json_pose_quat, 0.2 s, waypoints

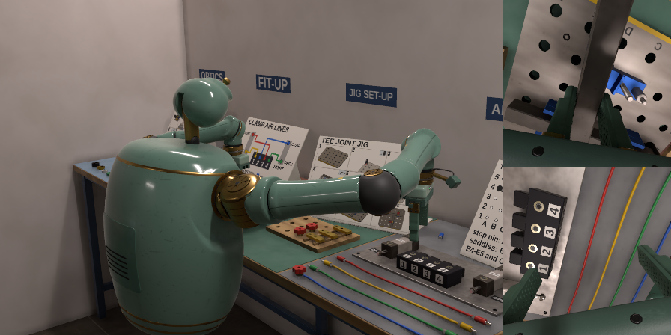R 480 -424 172, 0 -1 -100, -89 -45 0, 110. L 454 337 125, 0 -1 -100, -16 99 0, 25. Base. Camera -697 -1320 707, 58 78 -25, 80 -60 -4
{"right": {"position": [0.480, -0.424, 0.172], "rotation": [0.003, 0.851, -0.524, 0.001], "gripper": 0.110}, "left": {"position": [0.454, 0.337, 0.125], "rotation": [0.002, 0.082, -0.997, 0.002], "gripper": 0.025}, "base": [0.000, 0.000, 0.000]}

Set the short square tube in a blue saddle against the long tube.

{"left": {"position": [0.468, 0.358, 0.106], "rotation": [0.002, -0.007, -1.000, -0.002], "gripper": 0.001}}
